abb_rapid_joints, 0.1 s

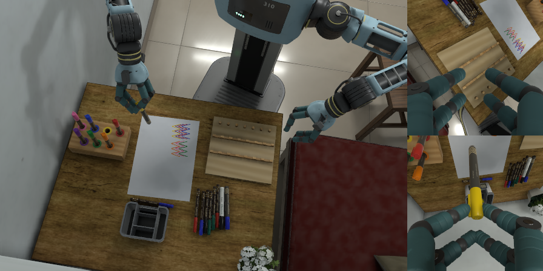R joints 117 45 -96 87 101 -69 -61, 606 -163 304, 49 29 -82, -30 94 16, 10, tips 20 -12 128, 19 14 131, -19 5 127, -19 -4 127. L joints 70 94 -55 128 -70 66 -70, 427 266 215, 39 -45 -81, -32 -89 34, 23, tips 19 20 131, 19 -19 131, -19 -20 131, -19 19 131. Torso joints 577. Base. Camera 957 171 1235, -36 -13 -93, -44 90 4
T_ROB_R: MoveAbsJ [116.5,44.9,-96.4,87.1,100.6,-69.1,-61.0], vmax, fine, tool0;
T_ROB_R: g_MoveTo 9.8;
T_ROB_R: Set_thumb [19.6,-12.2,128.5];
T_ROB_R: Set_index [18.6,13.8,130.7];
T_ROB_R: Set_middle [-18.6,4.7,126.8];
T_ROB_R: Set_ring [-18.6,-4.0,126.8];
T_ROB_L: MoveAbsJ [70.5,94.0,-55.1,127.5,-70.4,66.1,-70.2], vmax, fine, tool0;
T_ROB_L: g_MoveTo 22.8;
T_ROB_L: Set_thumb [18.7,19.6,131.3];
T_ROB_L: Set_index [18.6,-19.4,130.7];
T_ROB_L: Set_middle [-18.6,-19.6,130.7];
T_ROB_L: Set_ring [-18.6,19.1,130.6];
Set_torso [576.8];
Set_base [0.0,0.0,0.0];

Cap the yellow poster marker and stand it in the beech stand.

T_ROB_R: MoveAbsJ [118.3,47.4,-98.2,83.1,96.8,-71.3,-63.8], vmax, fine, tool0;
T_ROB_R: g_MoveTo 0.4;
T_ROB_R: Set_thumb [19.0,24.6,100.6];
T_ROB_R: Set_index [18.6,-37.5,75.5];
T_ROB_R: Set_middle [-18.6,-36.0,82.2];
T_ROB_R: Set_ring [-18.6,36.4,81.3];
T_ROB_L: MoveAbsJ [71.5,93.7,-53.3,127.4,-72.7,71.2,-63.6], vmax, fine, tool0;
T_ROB_L: g_MoveTo 23.0;
T_ROB_L: Set_thumb [18.7,19.2,130.9];
T_ROB_L: Set_index [18.6,-19.2,130.7];
T_ROB_L: Set_middle [-18.6,-19.3,130.6];
T_ROB_L: Set_ring [-18.6,19.2,130.5];
